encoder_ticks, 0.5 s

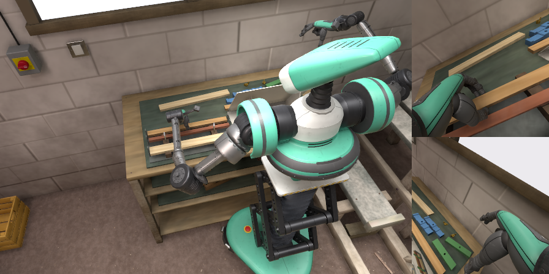R joints 57 62 -29 100 85 -68 5, 546 -270 351, 15 27 -95, 89 38 25, 96, tips 15 -12 123, 24 105 124, 6 106 125, -10 40 66, -21 39 60. L joints -16 52 14 108 62 -55 9, 429 388 60, 0 -24 -97, -100 -2 1, 29, tips 15 -25 124, 24 -70 125, 7 -70 125, -10 -43 57, -22 -42 52. Torso joints 334. Base. Camera -583 485 1141, 64 -12 -76, -23 -97 -4
2693,2759,1718,3184,3017,1279,2105,96,15,-12,123,24,105,124,6,106,125,-10,40,66,-21,39,60,1866,2644,2211,3274,2759,1418,2153,29,15,-25,124,24,-70,125,7,-70,125,-10,-43,57,-22,-42,52,334,0,0,2048

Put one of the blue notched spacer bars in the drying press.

2692,2759,1718,3184,3018,1279,2105,96,15,-12,123,23,106,124,6,106,125,-10,40,66,-21,39,60,1865,2651,2223,3286,2763,1405,2162,31,15,-25,124,24,-70,125,7,-69,125,-10,-42,62,-21,-40,56,334,0,0,2048
